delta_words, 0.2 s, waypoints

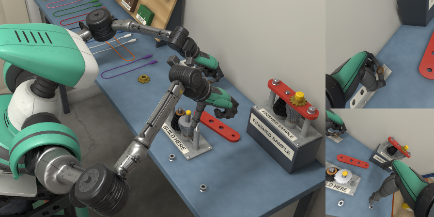R 145 826 867, 0 100 0, 90 0 43, 96, tips 15 -12 123, 23 106 124, 6 107 125, -10 40 66, -22 39 60. L 166 961 1189, 3 100 -1, -98 2 -17, 12, tips 17 -28 107, 18 -65 108, 6 -44 65, -10 -41 59, -22 -41 53. Base. Camera 1001, 0 67 74, 100 -1 0

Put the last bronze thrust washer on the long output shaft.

R down 1t500500500i500500500m500500500r500500500l500501500 L left 14 up 37 near 38 cw 4 close 12t500496498i500505498m500499500r500500500l500500500 B500500500
